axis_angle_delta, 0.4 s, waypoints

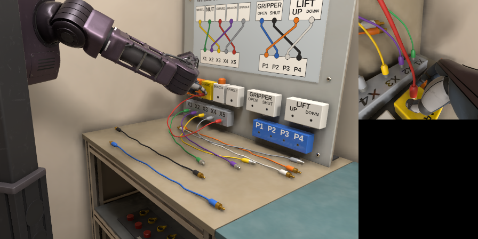R 616 -387 149, 51 -63 -58, 56 76 -33, 17, tips 13 19 104, 12 60 106, 6 36 62, -8 34 55, -18 33 50. Base. Camera -652 -627 408, 93 25 -28, 26 -97 1

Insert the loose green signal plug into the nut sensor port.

position: -2.4 1.4 2.7; rotation: 0.38 -0.88 -0.29 4.3; thumb: 0.0 -0.1 0.0; index: 0.0 0.0 0.0; middle: 0.0 0.1 0.0; ring: 0.0 0.0 -0.1; little: 0.0 0.0 0.0
base: 0.0 0.0 0.0
